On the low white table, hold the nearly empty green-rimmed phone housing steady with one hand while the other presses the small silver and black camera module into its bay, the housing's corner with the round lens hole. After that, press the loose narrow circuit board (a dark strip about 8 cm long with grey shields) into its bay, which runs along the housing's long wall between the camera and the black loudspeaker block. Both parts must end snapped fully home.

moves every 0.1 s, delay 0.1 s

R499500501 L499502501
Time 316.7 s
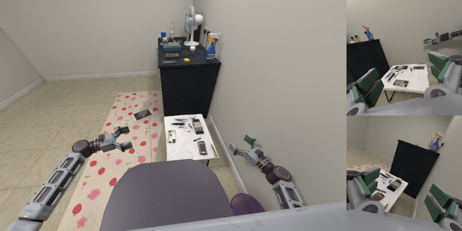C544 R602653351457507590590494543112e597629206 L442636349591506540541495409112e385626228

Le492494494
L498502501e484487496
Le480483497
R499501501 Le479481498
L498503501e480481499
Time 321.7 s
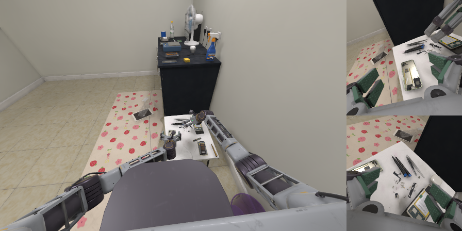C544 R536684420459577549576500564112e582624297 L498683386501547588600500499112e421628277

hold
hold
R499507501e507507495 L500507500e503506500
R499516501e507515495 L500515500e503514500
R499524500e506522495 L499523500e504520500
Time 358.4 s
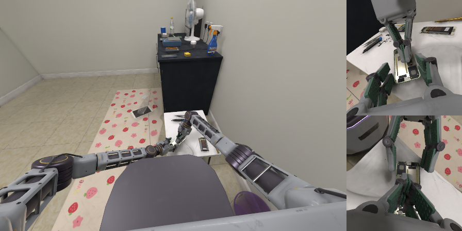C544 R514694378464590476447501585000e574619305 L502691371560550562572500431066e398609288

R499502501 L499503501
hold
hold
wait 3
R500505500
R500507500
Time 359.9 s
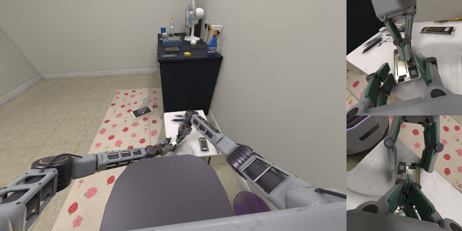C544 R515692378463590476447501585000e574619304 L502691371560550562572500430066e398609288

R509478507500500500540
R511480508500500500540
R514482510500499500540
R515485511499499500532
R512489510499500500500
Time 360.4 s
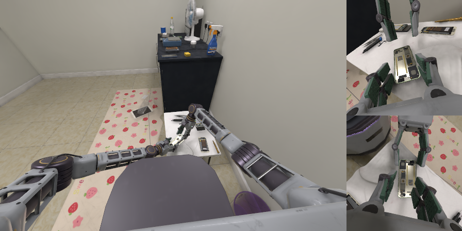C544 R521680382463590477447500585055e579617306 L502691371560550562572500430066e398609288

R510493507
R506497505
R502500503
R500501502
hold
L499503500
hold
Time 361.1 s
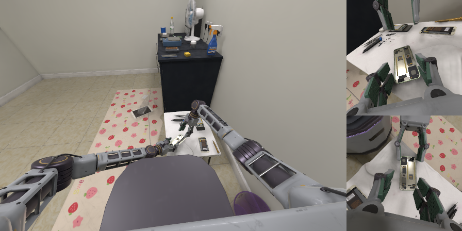C544 R525676385463590476447501585060e581615307 L502691370560550562572500431066e398609288

L499503501500500500524
hold
hold
hold
hold
hold
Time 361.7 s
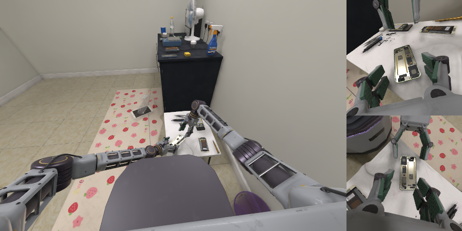C544 R525676385463590476447501585060e581615307 L502692370560550562572500431090e397609287

hold
hold
hold
L500497500
L499491499
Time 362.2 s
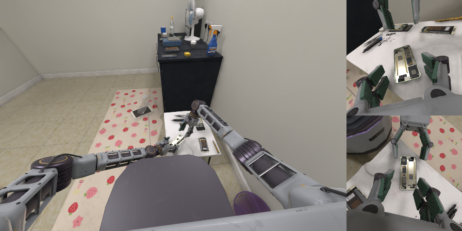C544 R525676385463590476447501585060e581615307 L502691370560550562572500431090e397609288

R499502501 L493482495
L489474490
L484474485
L481478482
L482485484
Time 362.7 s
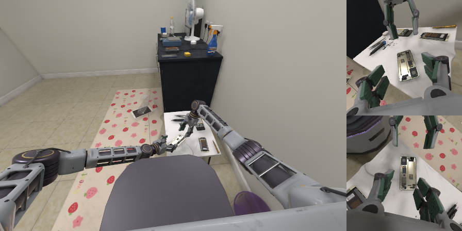C544 R525676385463590476447501585060e581615307 L497680366560550562572500431090e388599289

L487490489
L493496493
L496500497
L498501499
hold
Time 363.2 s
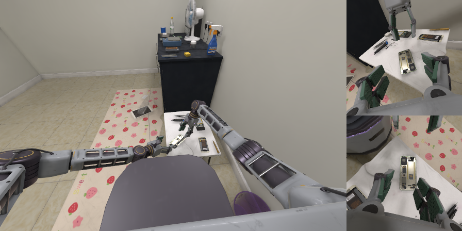C544 R525676385463590476447501585060e581615307 L492674360560550562572500431090e381594285

hold
hold
hold
hold
hold
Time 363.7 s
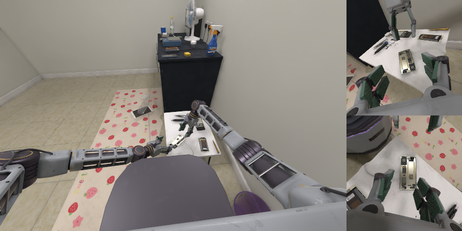C544 R525676385463590476447501585060e581615307 L491674360560550562572500430090e380593285

hold
hold
hold
hold
hold
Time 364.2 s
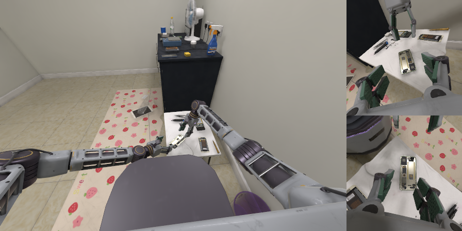C544 R525676385463590476447501585060e581615307 L491674360560550562572500430090e380593285

done
